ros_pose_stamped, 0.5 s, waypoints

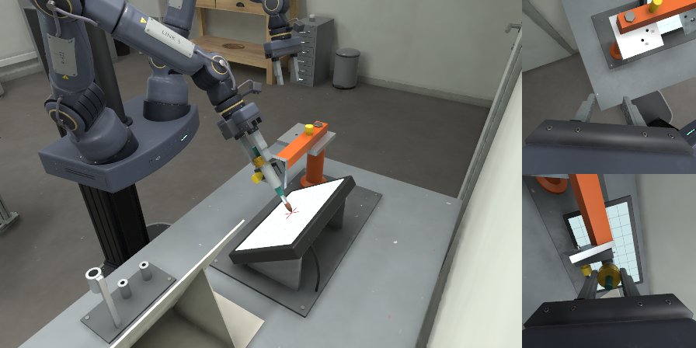R 537 -137 236, 57 -10 -81, 76 -30 57, 39. L 462 259 281, 27 -18 -95, -57 -82 0, 50. Base. Camera 831 -801 690, -33 75 -57, 92 40 -1
right_pose: {position: {x: 0.5373, y: -0.1369, z: 0.2364}, orientation: {x: 0.778, y: 0.549, z: 0.215, w: 0.216}}
right_gripper: {position: 0.0385}
left_pose: {position: {x: 0.4621, y: 0.2592, z: 0.2815}, orientation: {x: 0.941, y: -0.295, z: 0.158, w: 0.049}}
left_gripper: {position: 0.0499}
base: {forward: 0.0000, left: 0.0000, turn_left: 0.000}

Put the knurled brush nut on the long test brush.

right_pose: {position: {x: 0.5373, y: -0.1362, z: 0.2356}, orientation: {x: 0.951, y: 0.050, z: 0.297, w: 0.070}}
right_gripper: {position: 0.0305}
left_pose: {position: {x: 0.4621, y: 0.2591, z: 0.2815}, orientation: {x: 0.941, y: -0.295, z: 0.157, w: 0.049}}
